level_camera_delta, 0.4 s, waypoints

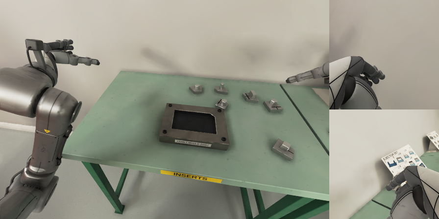R 406 209 386, -9 60 80, 96 -15 22, 74, tips 9 -10 133, 17 112 134, 6 47 81, -11 43 72. L -255 187 468, 51 23 83, 82 16 -55, 104, tips 9 10 133, 25 -112 135, 7 -113 135, -11 -113 131. Base. Camera 489, 0 67 74, 100 0 0

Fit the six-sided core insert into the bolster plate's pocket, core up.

R577528504476501497501t500500500i500500500m500500500r500500500 L500500500500500500500 B500500500
